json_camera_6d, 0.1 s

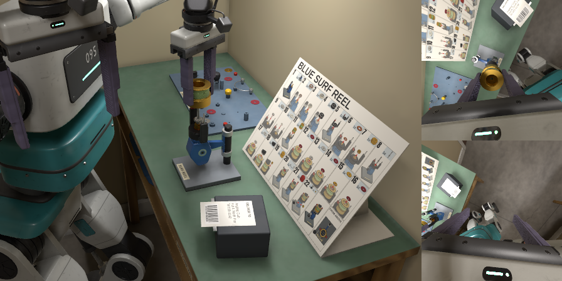R -204 -28 660, -1 82 57, -78 35 -52, 128. L -29 -110 1082, -1 82 57, -66 42 -62, 59. Base. Camera 757, 1 -83 -56
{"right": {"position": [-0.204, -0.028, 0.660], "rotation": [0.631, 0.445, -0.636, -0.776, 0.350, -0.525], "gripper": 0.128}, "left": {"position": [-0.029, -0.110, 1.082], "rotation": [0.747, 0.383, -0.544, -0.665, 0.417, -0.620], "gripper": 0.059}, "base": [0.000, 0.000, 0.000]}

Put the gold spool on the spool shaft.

{"right": {"position": [-0.204, -0.027, 0.660], "rotation": [0.631, 0.445, -0.636, -0.776, 0.350, -0.524], "gripper": 0.128}, "left": {"position": [-0.029, -0.105, 1.085], "rotation": [0.747, 0.382, -0.545, -0.665, 0.417, -0.620], "gripper": 0.049}, "base": [0.000, 0.000, 0.000]}
